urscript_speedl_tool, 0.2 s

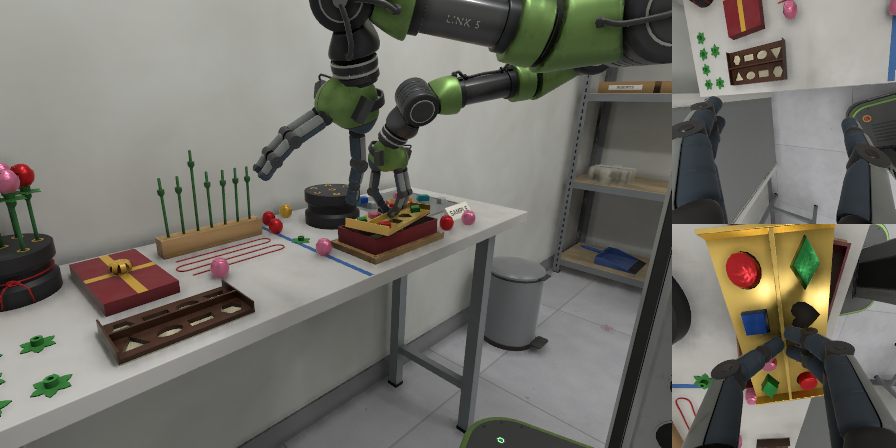R 117 256 889, 7 100 -5, 80 -8 -59, 0, tips 0 -8 145, 12 8 147, -12 8 147. L -34 123 569, -44 90 1, 78 38 49, 126, tips 0 75 145, 12 -74 147, -12 -74 147. Base. Camera 334, 0 31 95, 100 1 0

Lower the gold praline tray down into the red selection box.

speedl(in_tool([0.000, -0.002, -0.003, 0.01, -0.02, 0.50]), a=5) # right
rq_move(255) # right
set_thumb([0.000, 0.008, -0.005]) # right
set_index([0.000, -0.006, -0.004]) # right
set_middle([0.000, -0.006, -0.002]) # right
speedl(in_tool([0.000, 0.000, 0.000, 0.00, 0.00, 0.00]), a=5) # left
rq_move(0) # left
set_thumb([0.000, 0.000, 0.000]) # left
set_index([0.000, 0.000, 0.000]) # left
set_middle([0.000, 0.000, 0.000]) # left
set_base([0.000, 0.000, 0.00])
